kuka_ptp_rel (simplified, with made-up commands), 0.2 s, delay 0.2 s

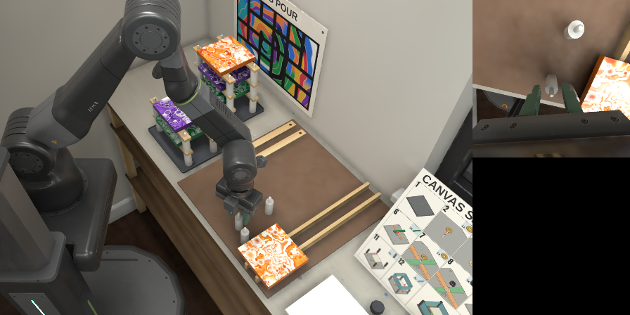R joints 86 52 95 1 33 -53, 28 -469 866, 1 0 -100, -56 -83 0, 35. Torso joints 538. Base. Camera -627 -461 1919, 63 0 -78, 0 -100 0

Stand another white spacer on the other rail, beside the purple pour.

PTP_REL {A1 0.03, A2 0.76, A3 -0.19, A4 0.01, A5 -0.57, A6 -0.04}
